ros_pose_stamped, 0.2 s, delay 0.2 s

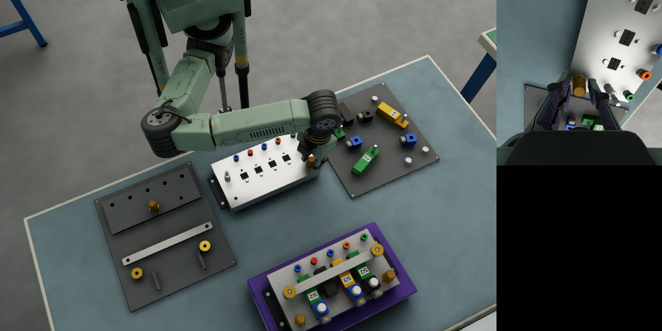R 640 111 64, -1 0 -100, -96 -29 1, 30. Base. Camera 1079 -246 1149, -41 17 -90, 41 91 -2
pose: {position: {x: 0.6403, y: 0.1106, z: 0.0636}, orientation: {x: 0.802, y: -0.597, z: -0.002, w: 0.002}}
gripper: {position: 0.0305}
base: {forward: 0.0000, left: 0.0000, turn_left: 0.000}

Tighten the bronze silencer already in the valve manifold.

pose: {position: {x: 0.6400, y: 0.1108, z: 0.0637}, orientation: {x: 0.909, y: -0.417, z: -0.001, w: 0.002}}
gripper: {position: 0.0000}
base: {forward: -0.0001, left: 0.0000, turn_left: 0.000}
